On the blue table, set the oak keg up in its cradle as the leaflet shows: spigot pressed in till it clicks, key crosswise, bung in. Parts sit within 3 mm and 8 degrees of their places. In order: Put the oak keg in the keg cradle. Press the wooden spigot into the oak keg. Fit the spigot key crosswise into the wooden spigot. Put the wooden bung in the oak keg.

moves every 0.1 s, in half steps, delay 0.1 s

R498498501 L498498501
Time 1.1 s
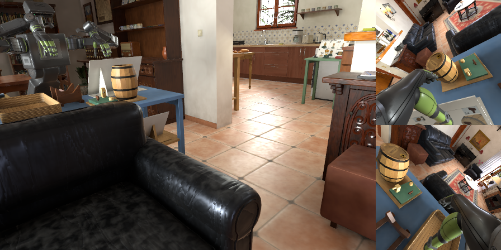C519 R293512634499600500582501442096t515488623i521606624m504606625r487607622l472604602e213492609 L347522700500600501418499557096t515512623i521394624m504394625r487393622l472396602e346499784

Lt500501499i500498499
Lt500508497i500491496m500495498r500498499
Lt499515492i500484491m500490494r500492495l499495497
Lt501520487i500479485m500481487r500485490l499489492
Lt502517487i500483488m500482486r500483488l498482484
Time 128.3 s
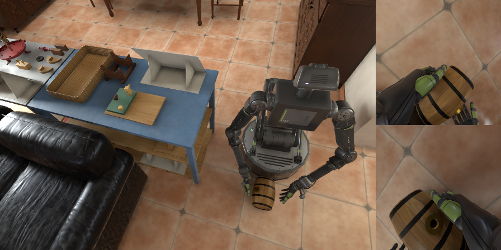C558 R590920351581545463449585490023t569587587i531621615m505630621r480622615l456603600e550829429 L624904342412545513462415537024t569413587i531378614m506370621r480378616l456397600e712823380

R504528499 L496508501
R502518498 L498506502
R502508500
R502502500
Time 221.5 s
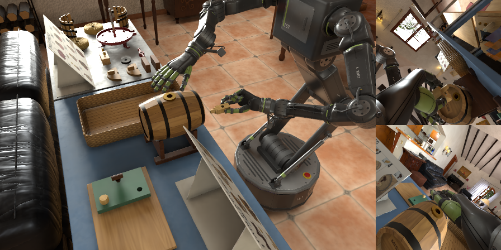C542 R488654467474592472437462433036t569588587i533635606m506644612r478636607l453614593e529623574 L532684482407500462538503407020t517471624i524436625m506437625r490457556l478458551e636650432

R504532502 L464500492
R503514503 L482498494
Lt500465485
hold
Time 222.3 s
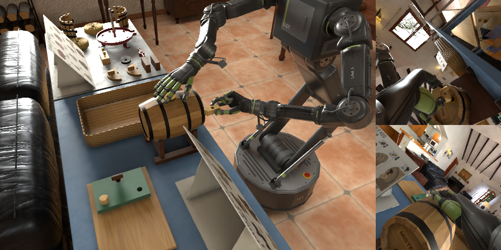C542 R488660467473592471438461432036t569588587i533635606m506644612r478636607l453614593e529626574 L526684480407500462538503407020t514471624i524437625m506436625r490457556l478458551e633651433

R501504504i499495504m500495504r501495504l501496503
R501510504 L498498501
R498516504i499495504m500495504r501494504l501495504 L497498500
R498520504i500500499m500500499r500499500l500499501 L496498501t504465484i497518493
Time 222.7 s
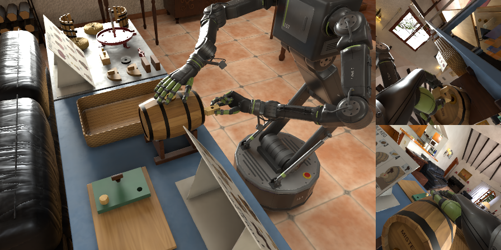C542 R488662467473592471438461432032t569588587i532630609m506640615r479631610l454611595e530627574 L525685480407500462538503407020t514471624i524437625m506436625r490457556l478458551e633651433

R498522504i500499501m500498502r500498501l501499501e506520498 L496498501500502500500
R497528505t499501499i500496503m500493505r501494504l501497502 L494498500
R497532505i499493505m499488508r501489508l502495503 L496498498
R497540508t498501499i499493505m499487509r501488509 L494498500
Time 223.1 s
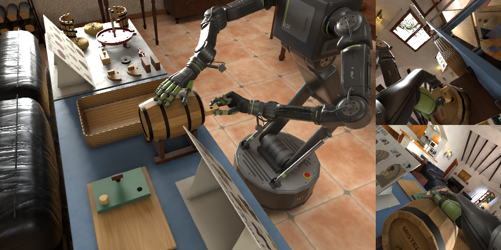C542 R487665467471591469439458433032t568588587i532629610m507643613r479634608l455608598e530630574 L524684480407500463537503407020t514471624i523437625m506436625r490457556l478458551e632651433

R497546508t497502499i499492505r501488509l502493504 L493500498
R498550510t496503499r501488508
R501548510t495504498 L496500501
R502548511
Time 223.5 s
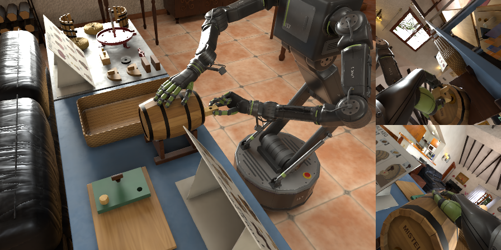C542 R487666467468589467441454434030t564591585i532629610m506643613r479634608l456603600e531632575 L524684479407500463537503407020t514471624i523437625m506436625r490457556l478458551e631651433

Rt497502499 Lt505465485m499518491
R502546511r502487509
Rt498500500
Rt499500500
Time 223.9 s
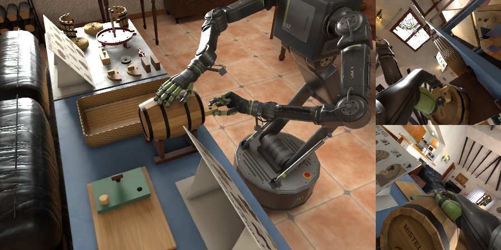C542 R487666467468589467441454434028t561593584i532630609m506643612r479635607l456603600e531633575 L524684479407500463537503407020t515471624i523437625m505436625r490457556l478458551e631651433

Rt499500500
hold
L497500500
L496502498
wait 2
